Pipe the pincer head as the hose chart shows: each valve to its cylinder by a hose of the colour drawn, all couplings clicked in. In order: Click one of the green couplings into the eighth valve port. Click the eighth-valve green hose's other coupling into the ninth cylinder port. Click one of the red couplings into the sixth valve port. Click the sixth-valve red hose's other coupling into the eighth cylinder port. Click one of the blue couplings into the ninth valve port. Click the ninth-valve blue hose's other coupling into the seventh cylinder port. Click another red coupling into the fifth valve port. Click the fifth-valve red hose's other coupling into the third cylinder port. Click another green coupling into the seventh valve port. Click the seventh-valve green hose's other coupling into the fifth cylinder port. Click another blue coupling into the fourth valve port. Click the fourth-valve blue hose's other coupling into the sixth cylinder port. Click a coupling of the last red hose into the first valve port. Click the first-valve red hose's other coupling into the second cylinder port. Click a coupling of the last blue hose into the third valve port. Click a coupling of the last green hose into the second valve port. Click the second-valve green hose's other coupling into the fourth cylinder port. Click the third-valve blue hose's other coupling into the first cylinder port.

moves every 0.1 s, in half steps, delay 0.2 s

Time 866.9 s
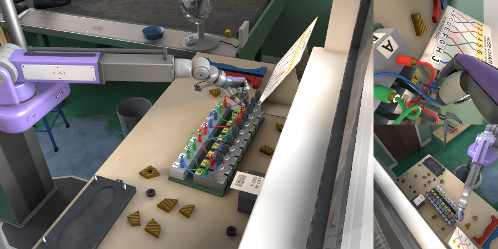C538 R544721567553570452563505577000t515537623i516561622m506533573r492529565l483531558e477680567

R493510497513500493500
R498506498
R498504498
R498504498
hold
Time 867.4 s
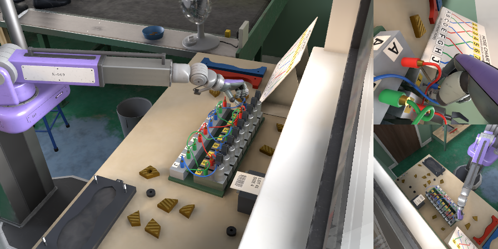C538 R544723567556571457563497577000t515537623i516561622m506533573r492529565l483531558e475683565

hold
hold
hold
R500498500
R500500500
hold
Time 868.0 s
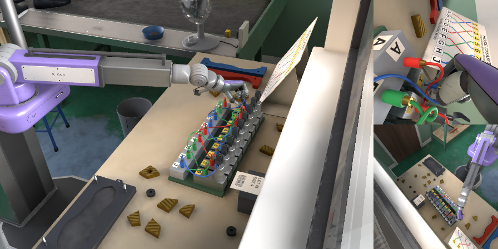C538 R544724567556571457563496577000t515537623i516561622m506533573r492529565l483531558e475684565

R500502498
hold
Rt502511496i501490498r500501499
Rt502512495i501489497r500501498l501500500
Rt502514495i502487497m500500499r500500498
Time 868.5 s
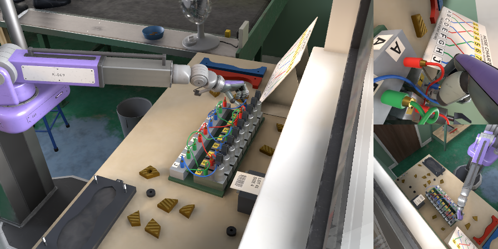C538 R544724567556571457563496577000t514537623i516561622m506533573r492529565l483531558e475684565

Rt502515494i502485496m500500498l501500499
Rt503517493i503484495
Rt503520492i503481494r499500498
R500502498t503520491
Ri503480494m500499499
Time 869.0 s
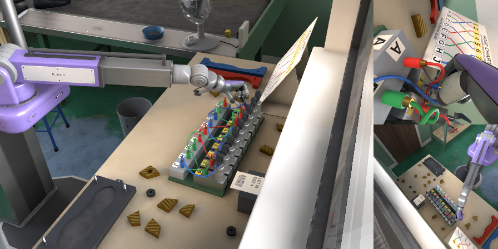C538 R544724567556571457563496577000t514537622i516561622m507533571r492529564l483531557e475684565

R500504500
R500504498
R500506498
R499506496
hold
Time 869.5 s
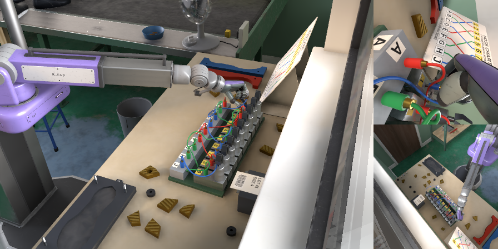C538 R544725567556571458563496577000t513537622i516560622m507532570r492529564l483531557e476685565

hold
R500506498
Rt504521491
R499508496
hold
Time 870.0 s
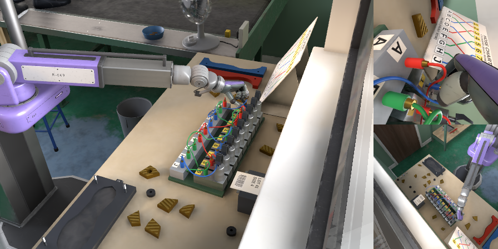C538 R544725567556571458563496577000t513537622i516560622m507532570r492529564l483531557e476685565

hold
R498502498
R498500498r500500499l500500501
R498498498500500502500t504515494i502486496m500500503r500500502l500500502
Rt503503498i501497499m500502511r500501506l500501508
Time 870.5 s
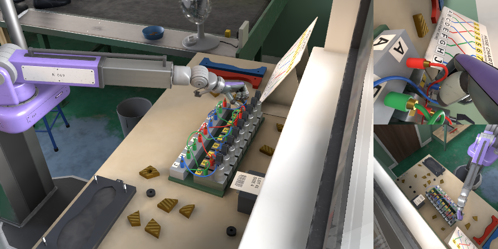C538 R544725567556571458563496577000t513537622i516560622m507532570r492529564l483531557e476685565

R499494496503500505500t502495500i499504501m500502510r500500509l500501509
R499490496507498511500t501494500i499505501m500502511r499502510l500501511
R501484494513498520500t501494500i499505501m500503508r499502507l500501507
R501476494516496527500i500502500r499502504
R503472493519496529500t501499500r500501502l500501502
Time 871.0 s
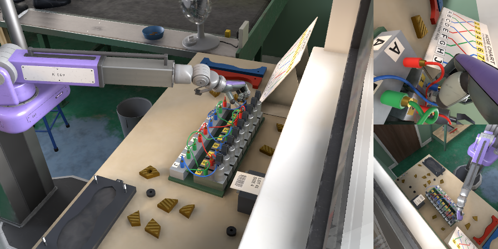C538 R544724567550577461563498578003t515531622i515565623m507534584r491531576l482532569e478682563

R501474494519496529500t500504500i500498500
R501480494515498521500i500499500
R499488496509498512500
R498492498i500498500
R498494498502500502500t500503499i500497500r500500499
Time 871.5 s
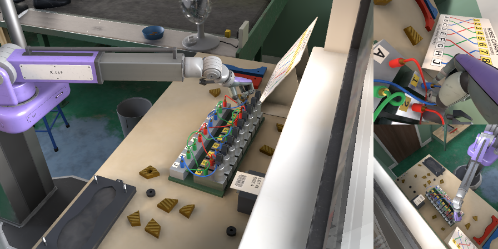C538 R544720566534590474561500579002t515534622i515564622m507536586r491532578l482532570e488673556

Rt501509497i501492498m500499498r500499497l501500498
Rt500502500i500498500m500500501r500500499l501500501
R498498500t500502501i500501500
Rt500499501i500504501m500500501l500500501
Rt501510497i501493499m500499497r500499497l501500498
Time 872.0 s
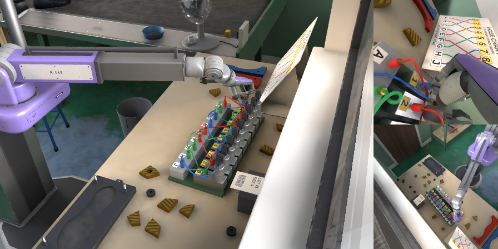C538 R544720566534591474561500579000t515537622i516561622m507536587r492532578l482532570e488672556

Rt502517493i503484496m500498496r500499496l501499496
Rt500499501i499500500m500500501r500500501l500500501
Rt500505498i501494498m500500501r500500501l500500502
Rt501512495i502487496m500499497r500499497l501500499
Rt501518492i503481494l502499496
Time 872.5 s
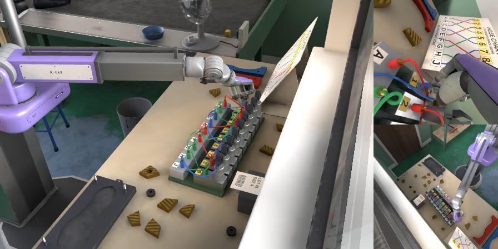C538 R544720566534591474561500579000t516539622i516559622m507536586r492531577l482532569e488672556

Rm500498496
Rm500498496r500499496l502500496
Rt502518493i503483494m500498496r500499496l501500496
Rm500498496r500499496
Rm500499496r500499496l501500496
R498500498t502519492m500499496r500499496
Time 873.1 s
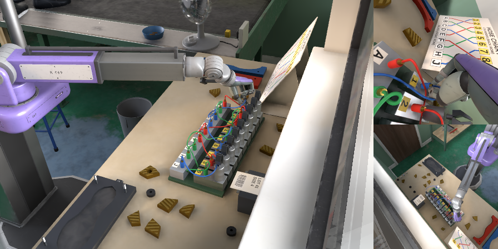C538 R544720566534591474561500579000t516540622i516557621m506534581r492529570l483531561e488672556

R500506500
R500512500m501499496r500500496l500500498
R500518498
R499520496m501499496r500500497
R499522496t503518492m500499496r500500497
R499526496
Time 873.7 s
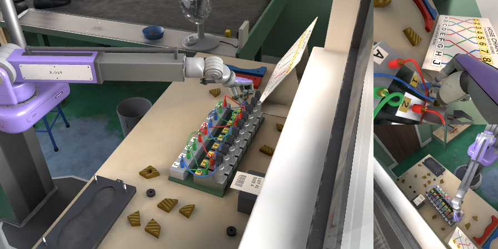C538 R545721566534590474561499579000t514540621i516558621m507534577r492528566l483531557e488674556

R499526494m500499496
R499522494m500499496r499501498
hold
hold
R500510498
